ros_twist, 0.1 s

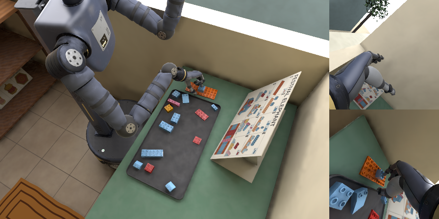R 539 -9 833, 50 -29 -82, 49 87 -1, 26, tips 15 18 124, 15 75 125, 6 43 74, -10 41 66, -22 39 60. L 600 9 1360, 30 -95 -1, -95 -30 5, 96, tips 15 12 123, 21 -106 124, 4 -106 125, -13 -107 122, -28 -104 102. Camera 520 -726 1785, -12 51 -85, 99 14 -5

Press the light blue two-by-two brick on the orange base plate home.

right_twist: {linear: {x: 0.010, y: 0.005, z: -0.049}, angular: {x: 0.00, y: 0.00, z: 0.00}}
right_gripper: {position: 0.026}
right_thumb: {thumb_x: 0.000, thumb_y: 0.000, thumb_z: 0.000}
right_index: {index_x: 0.000, index_y: 0.000, index_z: 0.000}
right_middle: {middle_x: 0.000, middle_y: 0.000, middle_z: 0.000}
right_ring: {ring_x: 0.000, ring_y: 0.000, ring_z: 0.000}
right_little: {little_x: 0.000, little_y: 0.000, little_z: 0.000}
left_twist: {linear: {x: 0.000, y: 0.000, z: 0.000}, angular: {x: 0.00, y: 0.00, z: 0.00}}
left_gripper: {position: 0.096}
left_thumb: {thumb_x: 0.000, thumb_y: 0.000, thumb_z: 0.000}
left_index: {index_x: 0.000, index_y: 0.000, index_z: 0.000}
left_middle: {middle_x: 0.000, middle_y: 0.000, middle_z: 0.000}
left_ring: {ring_x: 0.000, ring_y: 0.000, ring_z: 0.000}
left_little: {little_x: 0.000, little_y: 0.000, little_z: 0.000}
